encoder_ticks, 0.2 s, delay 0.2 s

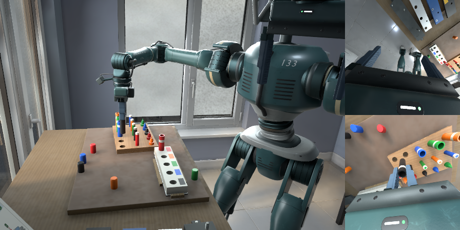R joints 114 84 -115 108 -88 88 -116, 385 -436 154, 1 0 -100, -66 -75 0, 20. L joints 138 27 -124 66 -49 101 -150, 508 225 424, 0 0 -100, 0 -100 0, 110. Torso joints 381. Base. Camera 950 371 509, -68 -65 -34, -70 71 4
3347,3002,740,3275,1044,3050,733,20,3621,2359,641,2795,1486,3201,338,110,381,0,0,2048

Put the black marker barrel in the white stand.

3364,2861,724,3339,1094,3015,921,14,3621,2358,641,2794,1486,3201,337,110,380,0,0,2048
